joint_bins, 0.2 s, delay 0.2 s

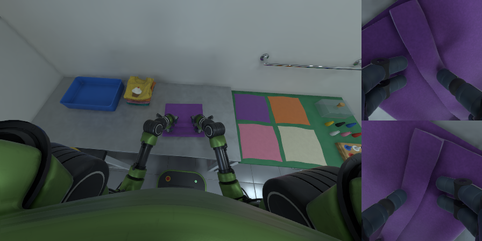R joints -17 -14 121 20 -52 157, 461 -57 37, 25 18 -95, -77 -56 -31, 32, tips 0 -25 145, 12 24 147, -12 24 147. L joints -13 -18 124 22 -52 154, 449 87 37, 26 -17 -95, 79 -53 30, 32, tips 0 25 145, 12 -24 146, -12 -24 147. Torso joints 598. Base. Head 5 62. Camera 95 6 784, 47 4 -88, 9 -100 0

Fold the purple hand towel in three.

130 134 122 129 127 126 66 128 128 128 128 128 128 128 128 128 130 134 123 129 126 126 65 128 128 128 128 128 128 128 128 128 128 128 128 128 128 128
